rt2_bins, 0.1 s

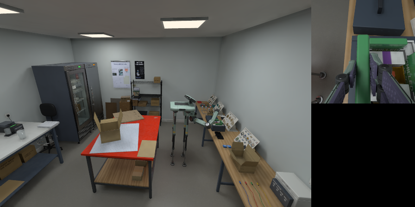R 650 73 1052, 2 60 -80, 100 -2 1, 22. Base. Camera -295 -2616 2255, -8 94 -33, 100 8 0

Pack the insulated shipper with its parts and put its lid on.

0 127 128 126 128 128 128 234 128 128 128
